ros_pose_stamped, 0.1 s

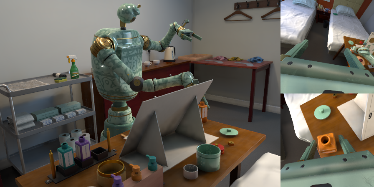R 668 -128 80, 62 -37 -70, -51 -86 0, 67. L 458 350 430, 88 -26 -40, -28 -96 0, 110. Base. Camera 1044 -1397 534, -50 82 -27, 86 51 -4
right_pose: {position: {x: 0.6676, y: -0.1280, z: 0.0800}, orientation: {x: 0.887, y: -0.246, z: 0.376, w: 0.105}}
right_gripper: {position: 0.0670}
left_pose: {position: {x: 0.4579, y: 0.3498, z: 0.4298}, orientation: {x: 0.829, y: -0.120, z: 0.540, w: 0.076}}
left_gripper: {position: 0.1100}
base: {forward: 0.0000, left: 0.0000, turn_left: 0.000}

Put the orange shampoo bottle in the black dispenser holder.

right_pose: {position: {x: 0.6686, y: -0.1286, z: 0.0785}, orientation: {x: 0.888, y: -0.245, z: 0.376, w: 0.103}}
left_pose: {position: {x: 0.4577, y: 0.3500, z: 0.4298}, orientation: {x: 0.829, y: -0.120, z: 0.540, w: 0.076}}
base: {forward: 0.0000, left: -0.0001, turn_left: 0.000}
